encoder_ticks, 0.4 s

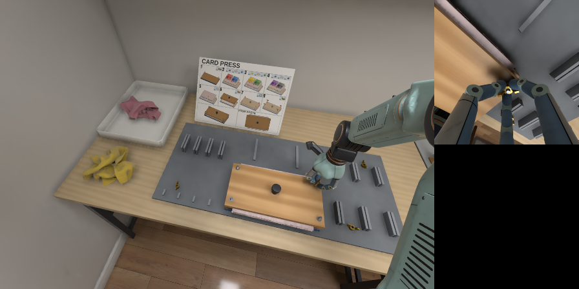R joints 5 33 108 1 32 70, 461 -44 81, 0 0 -100, 25 -97 0, 11, tips 0 -10 146, 12 7 146, -15 9 147. Torso joints 293. Base. Camera 44 227 738, 60 14 -79, 23 -97 0
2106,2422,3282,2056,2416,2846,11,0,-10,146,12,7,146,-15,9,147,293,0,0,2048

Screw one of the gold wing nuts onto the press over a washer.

2110,2425,3276,2062,2419,3421,0,-1,-7,144,3,6,143,-4,1,142,293,0,0,2048
